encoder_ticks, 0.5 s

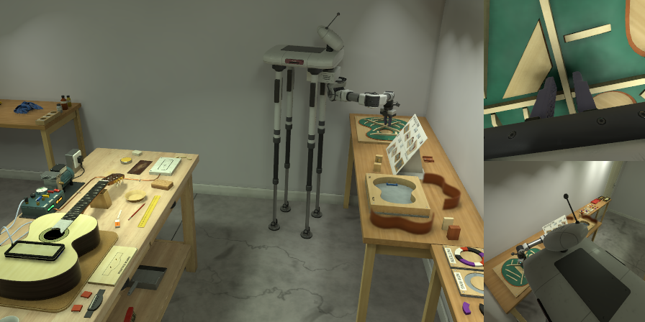R joints 44 97 -96 128 -92 74 27, 613 151 47, 7 10 -99, 84 -54 0, 25. Torso joints 685. Base. Camera 846 -3214 1256, -35 83 -43, 92 38 -1
2544,3152,952,3501,1005,2895,2355,25,685,0,0,2048

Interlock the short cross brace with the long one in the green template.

2604,3222,1100,3562,1146,2955,2361,25,685,0,0,2048
